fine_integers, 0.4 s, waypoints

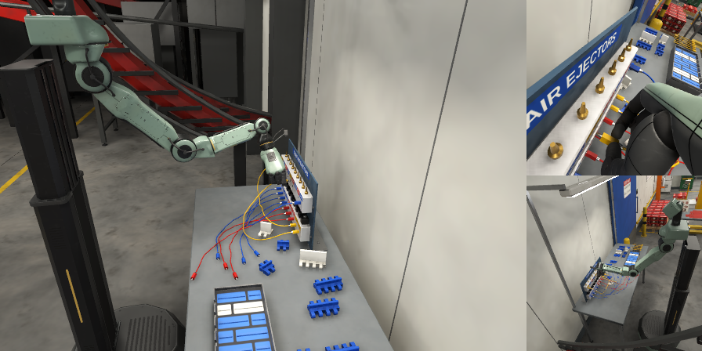R 765 13 195, 28 18 -94, -2 -98 -19, 0, tips 22 41 129, 25 67 131, 8 54 76, -14 52 67. Base. Camera 387 -1327 885, 19 88 -43, 98 -21 1
76483,1313,19464,-29251,744,-4130,0,2227,4147,12857,2452,6702,13095,807,5376,7619,-1362,5151,6743,0,0,0

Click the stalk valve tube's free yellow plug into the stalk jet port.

77415,1297,19507,-29242,728,-4131,0,2334,5313,12272,2657,5609,12482,807,5379,7611,-1358,5070,6797,-2,0,1
